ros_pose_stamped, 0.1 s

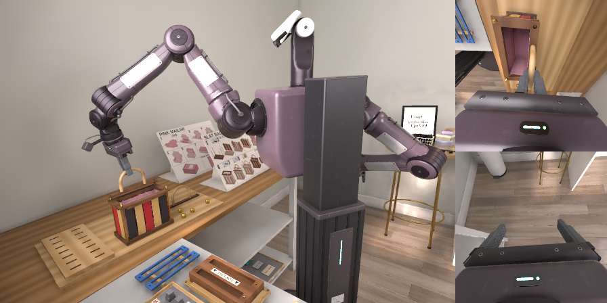R 322 -477 -5, 40 -55 -73, -81 -59 0, 110. L 247 579 232, 12 -21 -97, 88 47 1, 11. Base. Camera -721 499 542, 92 -28 -27, -31 -95 -6
right_pose: {position: {x: 0.3224, y: -0.4775, z: -0.0053}, orientation: {x: 0.829, y: -0.422, z: 0.328, w: 0.167}}
right_gripper: {position: 0.1100}
left_pose: {position: {x: 0.2466, y: 0.5789, z: 0.2322}, orientation: {x: 0.510, y: 0.852, z: -0.059, w: 0.104}}
left_gripper: {position: 0.0108}
base: {forward: 0.0000, left: 0.0000, turn_left: 0.000}

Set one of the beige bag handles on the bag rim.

right_pose: {position: {x: 0.3224, y: -0.4775, z: -0.0054}, orientation: {x: 0.829, y: -0.422, z: 0.328, w: 0.167}}
left_pose: {position: {x: 0.2467, y: 0.5787, z: 0.2273}, orientation: {x: 0.510, y: 0.852, z: -0.059, w: 0.104}}
left_gripper: {position: 0.0000}
base: {forward: 0.0001, left: 0.0000, turn_left: 0.000}
